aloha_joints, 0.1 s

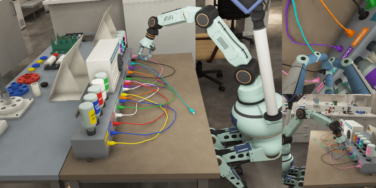R joints 33 20 75 29 54 -45, 604 -265 103, 45 4 -89, 89 1 45, 13, tips 0 -13 141, -9 -5 127, -16 10 147. Torso joints 12. Base. Camera 381 1470 767, 12 -87 -47, -99 -9 -9
[0.567, 0.351, 1.305, 0.498, 0.937, -0.781, 0.09, 0.000, -0.013, 0.141, -0.009, -0.005, 0.127, -0.016, 0.010, 0.147, 0.012, 0.000, 0.000, 0.000]

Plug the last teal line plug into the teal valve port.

[0.533, 0.261, 1.431, 0.509, 0.961, -0.792, 0.09, 0.000, -0.013, 0.142, -0.010, -0.006, 0.127, -0.016, 0.009, 0.147, 0.012, 0.000, 0.000, 0.000]
